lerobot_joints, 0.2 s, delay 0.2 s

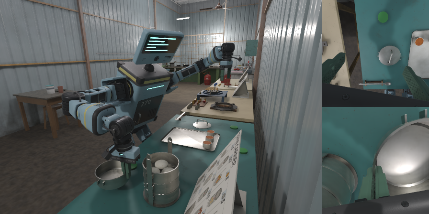R joints 125 75 -109 88 93 -80 82, 477 -532 77, 1 1 -100, -94 -35 -1, 3. L joints 148 55 -95 82 -74 114 -149, 499 390 365, -1 0 -100, 0 -100 0, 110. Torso joints 414. Base. Camera 986 -897 534, -63 72 -28, 76 65 -3
{"right_j1.pos": 125.0, "right_j2.pos": 75.5, "right_j3.pos": -108.5, "right_j4.pos": 88.0, "right_j5.pos": 92.9, "right_j6.pos": -79.9, "right_j7.pos": 81.7, "right_grip.pos": 3, "left_j1.pos": 148.2, "left_j2.pos": 54.5, "left_j3.pos": -94.6, "left_j4.pos": 82.3, "left_j5.pos": -73.6, "left_j6.pos": 114.2, "left_j7.pos": -149.4, "left_grip.pos": 100, "t1.pos": 414.1, "forward.pos": 0.0, "left.pos": 0.0, "turn_left.pos": 0.0}

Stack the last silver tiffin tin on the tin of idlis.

{"right_j1.pos": 131.9, "right_j2.pos": 71.8, "right_j3.pos": -103.4, "right_j4.pos": 81.8, "right_j5.pos": 94.8, "right_j6.pos": -92.6, "right_j7.pos": 58.7, "right_grip.pos": 0, "left_j1.pos": 148.3, "left_j2.pos": 54.6, "left_j3.pos": -94.6, "left_j4.pos": 82.4, "left_j5.pos": -73.6, "left_j6.pos": 114.3, "left_j7.pos": -149.4, "left_grip.pos": 100, "t1.pos": 414.1, "forward.pos": 0.0, "left.pos": 0.0, "turn_left.pos": 0.0}
